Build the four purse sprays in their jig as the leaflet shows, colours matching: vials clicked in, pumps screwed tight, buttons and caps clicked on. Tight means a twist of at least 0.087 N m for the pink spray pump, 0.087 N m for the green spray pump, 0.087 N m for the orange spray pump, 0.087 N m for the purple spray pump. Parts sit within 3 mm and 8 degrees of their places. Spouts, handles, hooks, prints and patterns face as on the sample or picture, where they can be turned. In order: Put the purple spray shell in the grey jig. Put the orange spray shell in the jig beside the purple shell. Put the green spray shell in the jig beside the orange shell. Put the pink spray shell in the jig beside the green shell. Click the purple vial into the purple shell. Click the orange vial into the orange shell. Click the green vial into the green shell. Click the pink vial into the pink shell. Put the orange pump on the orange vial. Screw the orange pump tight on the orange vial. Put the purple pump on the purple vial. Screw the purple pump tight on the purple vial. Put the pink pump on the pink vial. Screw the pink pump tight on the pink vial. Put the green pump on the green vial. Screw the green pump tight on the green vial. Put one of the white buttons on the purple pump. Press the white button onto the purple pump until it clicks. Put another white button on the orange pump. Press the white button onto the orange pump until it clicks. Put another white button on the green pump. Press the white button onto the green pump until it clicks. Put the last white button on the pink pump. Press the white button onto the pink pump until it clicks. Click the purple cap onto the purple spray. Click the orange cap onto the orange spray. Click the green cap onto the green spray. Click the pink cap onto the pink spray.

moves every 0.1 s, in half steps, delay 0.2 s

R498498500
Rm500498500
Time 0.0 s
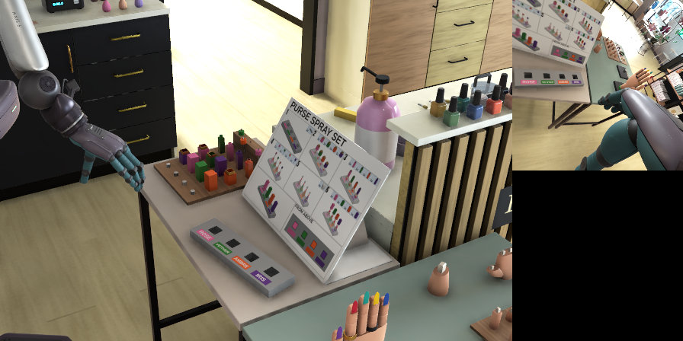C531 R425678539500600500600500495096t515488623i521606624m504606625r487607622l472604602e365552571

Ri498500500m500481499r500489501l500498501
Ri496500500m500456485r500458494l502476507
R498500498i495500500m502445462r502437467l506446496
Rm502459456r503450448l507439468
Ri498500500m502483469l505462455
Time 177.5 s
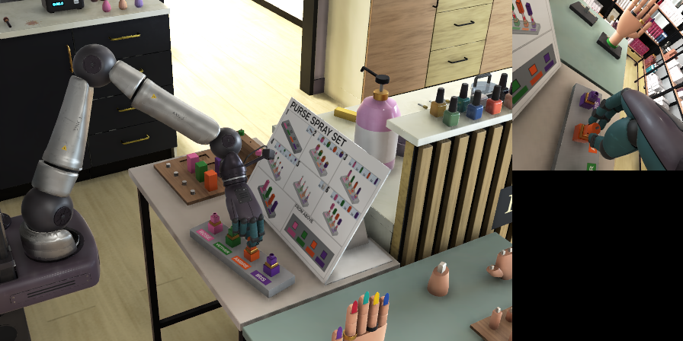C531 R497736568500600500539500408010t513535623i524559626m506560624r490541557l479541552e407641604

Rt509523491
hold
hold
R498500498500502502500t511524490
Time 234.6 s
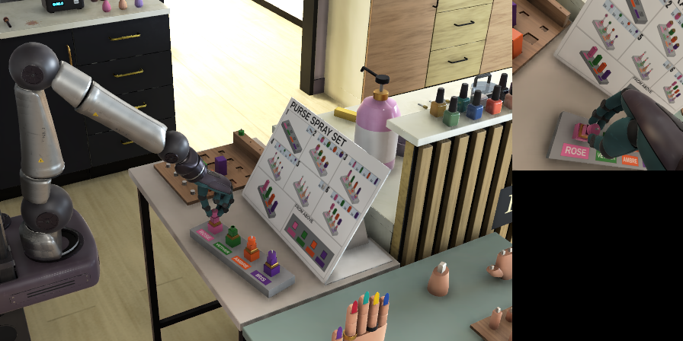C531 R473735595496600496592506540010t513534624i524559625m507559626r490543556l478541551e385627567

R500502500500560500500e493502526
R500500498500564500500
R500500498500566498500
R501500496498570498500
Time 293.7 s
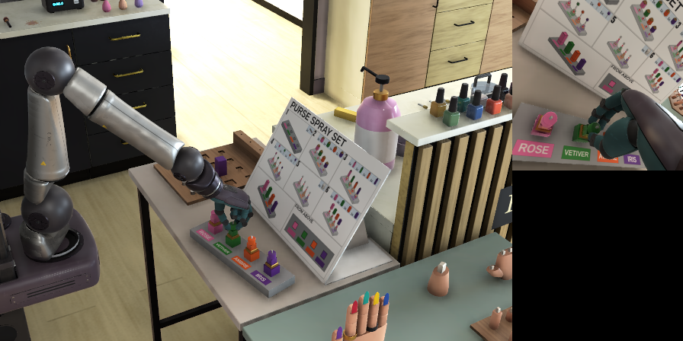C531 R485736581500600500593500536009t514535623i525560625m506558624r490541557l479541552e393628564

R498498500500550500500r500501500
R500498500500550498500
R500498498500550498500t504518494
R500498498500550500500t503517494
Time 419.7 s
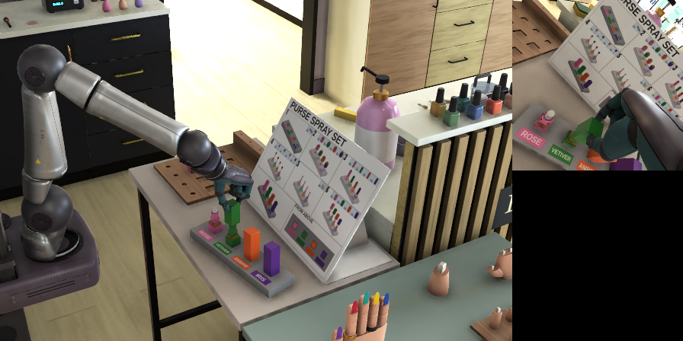C531 R485722581501600502574498567010t515531624i515566625m507545563r490542556l478542551e390627565

R498534498
R498528498
R497524496
R497522495
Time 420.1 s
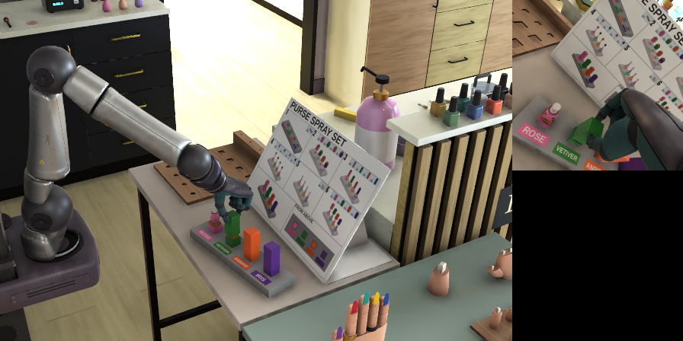C531 R485730581501600502574498567010t515531624i515566625m507545563r490542556l478542551e395628565

R495526495
R495530495
R495532495
hold
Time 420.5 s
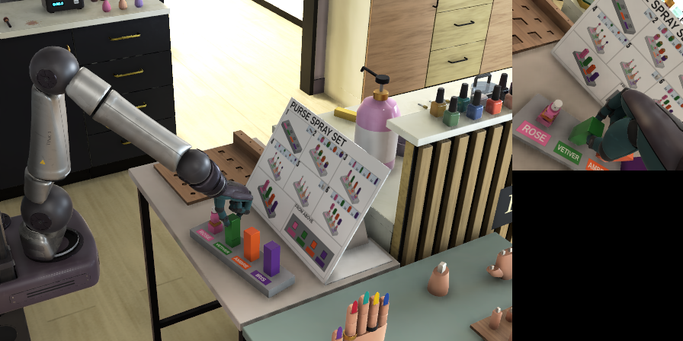C531 R485732581502600502574497567009t515531624i515566625m507545563r490542556l478542551e396628565

R496528499
R498518498
R498510500
R500500502
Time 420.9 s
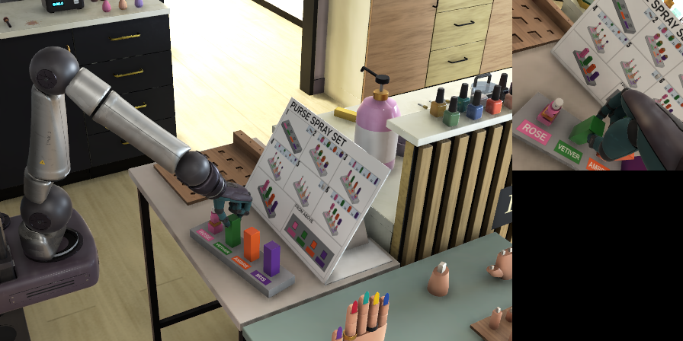C531 R485732581503600502574496567008t515533623i515568625m507545563r490542556l478542551e397628565

R501494504
R500492502
hold
hold
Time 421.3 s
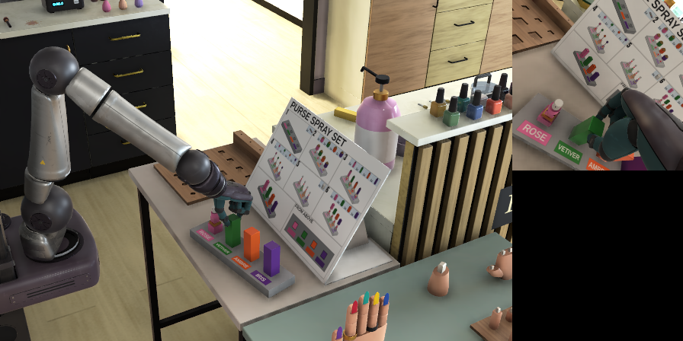C531 R485732581502600502574497567009t515533623i515568625m507545563r490542556l478542551e396628565

hold
hold
hold
R498500500t502520493i503477493
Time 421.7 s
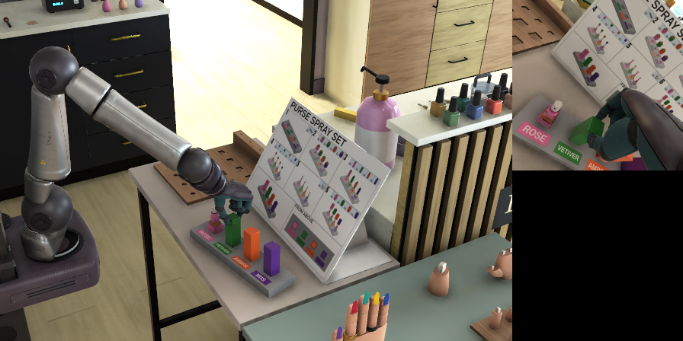C531 R485731581501600502574498567009t515533623i515568625m507545563r490542556l478542551e396628565

R498502500t501500500i500499500
R498500500t500498500i500503500
R500494498t500497500i500504500
R500476498t500489500i501508500m500499503r500499502l500499501
R497460505t500489500i501507500m500499506r500499506l501498505
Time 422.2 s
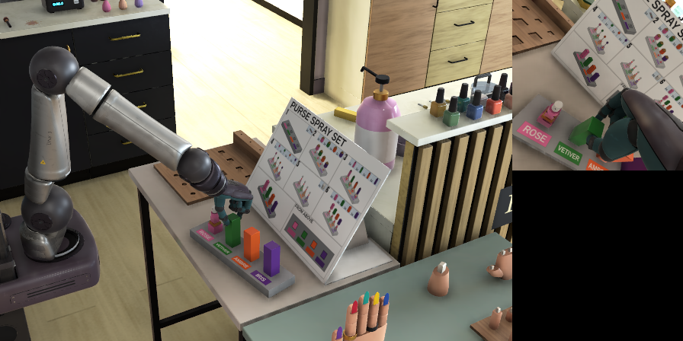C531 R485731582501600502574498567012t515530624i514570625m507545563r490542556l478542551e396628565

R486454533500502500500t500492500i500502500r500499505l500499503
R473456569500504500500i500498500m500500506l501499505
R463470601500504500500m500500506r500500502l501499504
R457482619500506500500
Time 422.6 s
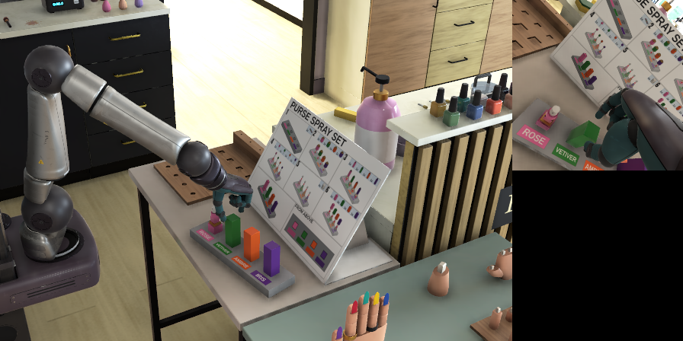C531 R485726583501600502574498567026t515520624i515577625m507544568r490541561l478540554e392628565

R454496628500506500500r500500502l500499502
R453502630500508500500r500500502l500500502
R453506630500508500500
R453508630500508500500r500500502
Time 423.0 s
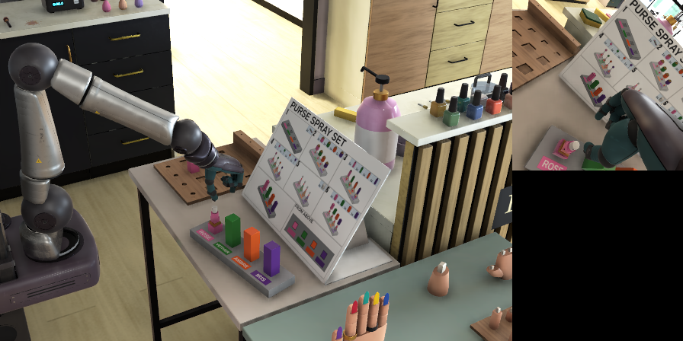C531 R478723601501600501576498565025t515519624i515574625m507544574r490541563l479539558e384627566

R453510630500508500500
R453510630500510500500
R453510630502510500500
R453510630502510500500
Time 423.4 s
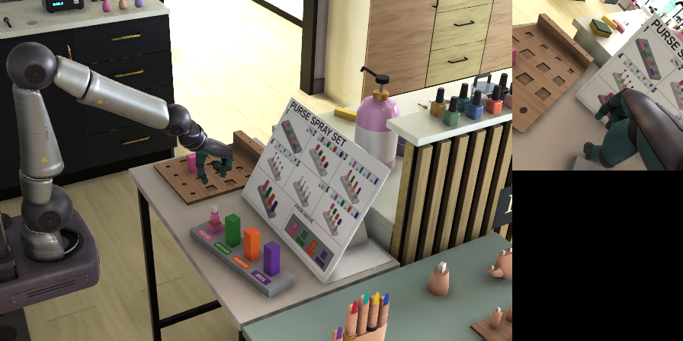C531 R471724622501600500579499561025t515519624i515574625m507544574r490541565l479539560e384627567

R453510630502510500500
R455512629500510500500
R455514629500510500500
R454518628500508500500
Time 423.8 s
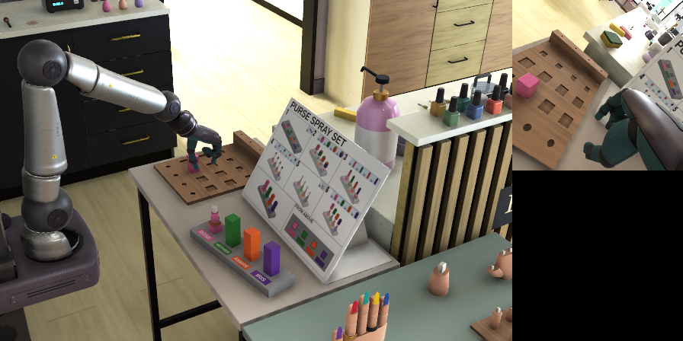C531 R463726644501600500582499557025t515519624i515574625m507544574r490541565l479539560e388628573

R457524621500508500500e508522590
R459530610e504526589
R468534584e501524575
R478534553e501520555
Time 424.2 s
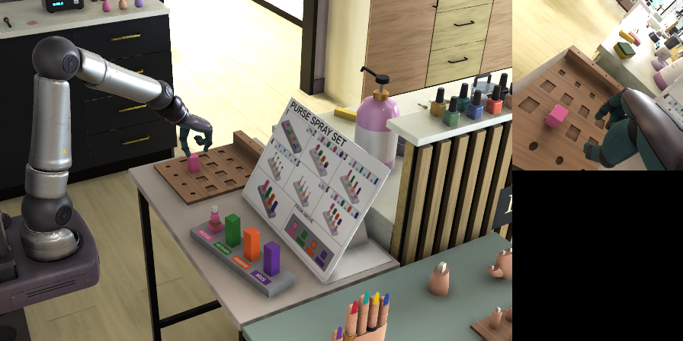C531 R456729665500600500585500553025t515519624i515574625m507544574r490541566l479539560e391630587

R489524527502502500500
hold
hold
hold
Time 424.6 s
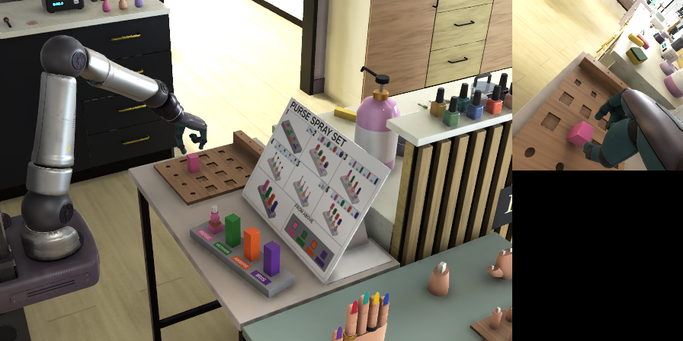C531 R451735677500600500585500552025t515519624i515574625m507544574r490541566l479539560e391634597

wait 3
R499498496
hold
hold
R499510496
R499524496500500502500
R499534496
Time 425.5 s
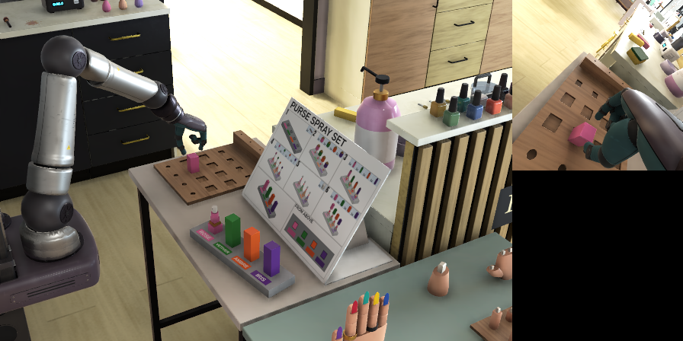C531 R451735677500600500586500552025t515519624i515574625m507544574r490541566l479539560e391634598

R499534496
R499522496
hold
hold
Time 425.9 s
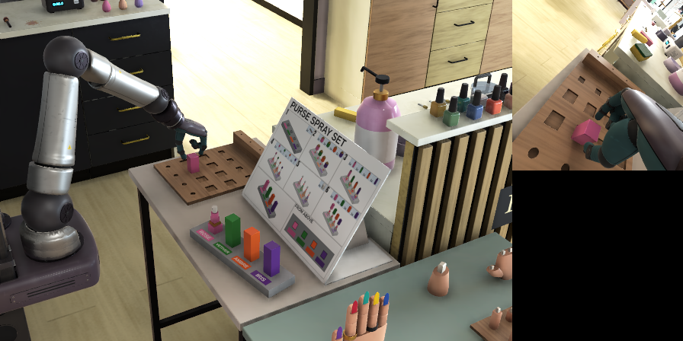C531 R451740677500600500586500552025t515519624i515574625m507544574r490541566l479539560e392635600

R500500498
hold
hold
hold
Rt500504501i500495500
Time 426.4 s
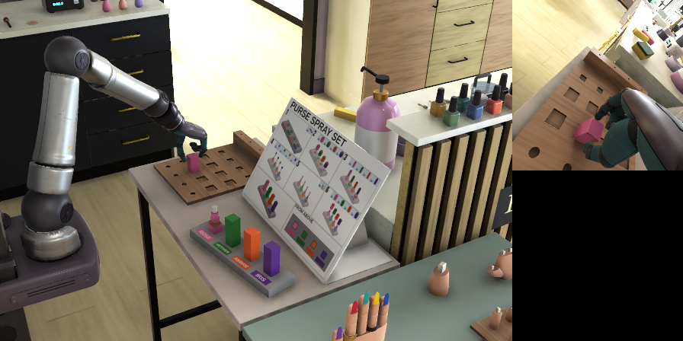C531 R451742677500600500586500552025t515519624i515574625m507544574r490541566l479539560e392636601

hold
Rt500504500i500495500
Rt500505500i500495500
Rt500505500i500495500
Rt500504500i500494500
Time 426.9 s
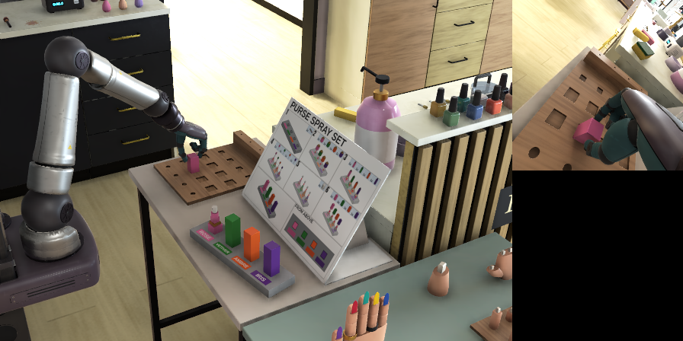C531 R451742677500600500586500552018t515523624i515569626m507544574r490541566l479539560e392636601

Rt500505500i500494500
Rt501508498i501491498l500500499
Rt502524492i504477491m500500497r500500498l500500498
Rt504537483i507464481r500500497l500500497
R499496496t505540481i507462480m500500497l501500497
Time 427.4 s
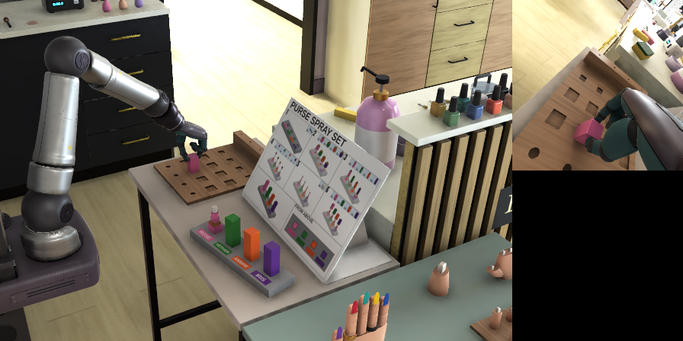C531 R451742677500600500586500552013t515527625i515565626m507544574r490541566l479539560e392636601

R500482498t505541480i507461479m500500497r500500497
R501464494t505540481m500500497r499500497l501501498
R507446472m500500497l500500498
R515434442500498500500m500500497r500500497l500500498
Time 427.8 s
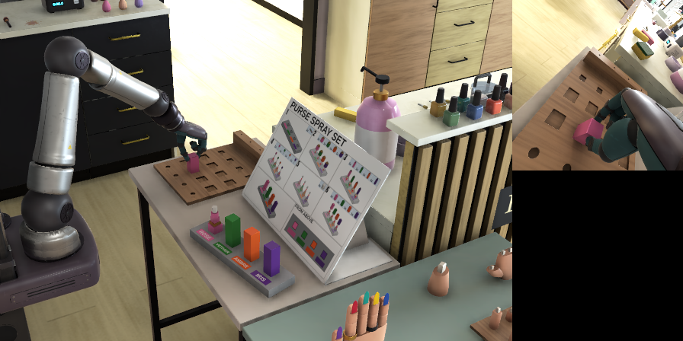C531 R451741677500600500586500552010t515529624i516564625m507544570r491541562l479539556e392635601

R523436412500496500500
R527444393500494500500m500500497r500501497l500501498
R529454380500494500500
R530462376500492500500
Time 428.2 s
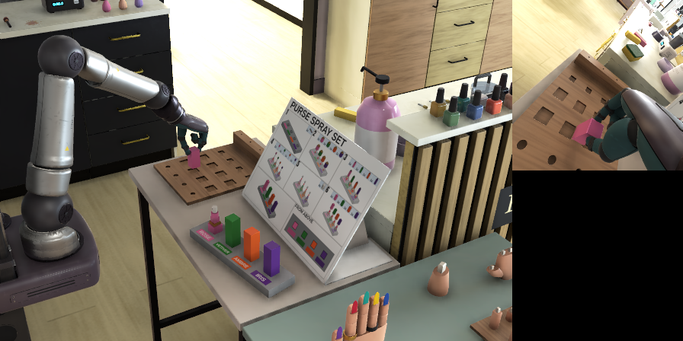C531 R453732670500600500585500552010t515529624i516564625m507544566r490540559l479540554e391631591

R532466373500492500500m500501498r500501499l500501498
R534468373500492500500
R534470373500492500500
R533470371500492500500r499501499
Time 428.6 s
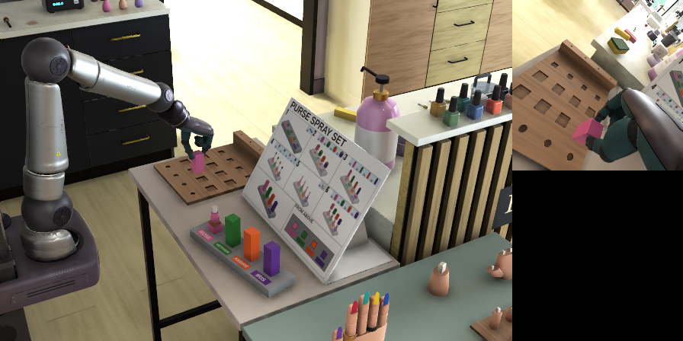C531 R459725650500600500583500556010t515529624i516564625m507544564r490541557l478541552e387628575

R533470371500490500500
R533472371500490500500
R534472373500490500500
R532474373
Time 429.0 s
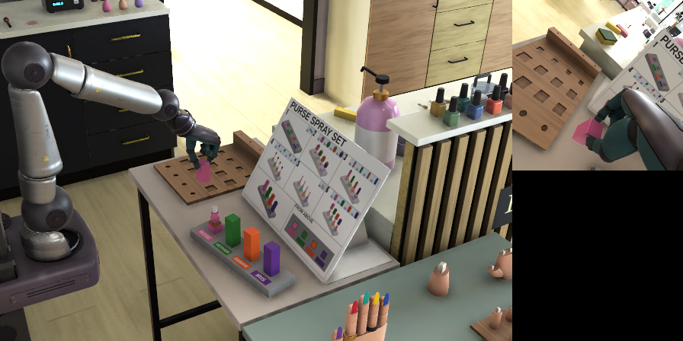C531 R464720629499600501581500559011t515529624i516564625m507545563r490543556l478542551e380627566

R531476378500494498500
R530480386498494498500
R524490407
R517498433
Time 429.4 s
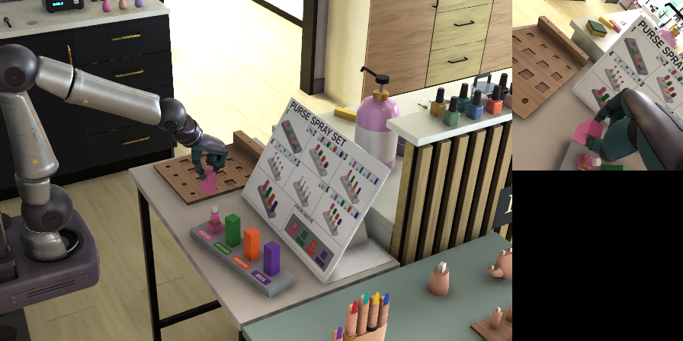C531 R470716609499600501578500562011t515529624i516564625m507545563r489543556l478542551e375627563

R509502462500498500500
R504502481
hold
hold
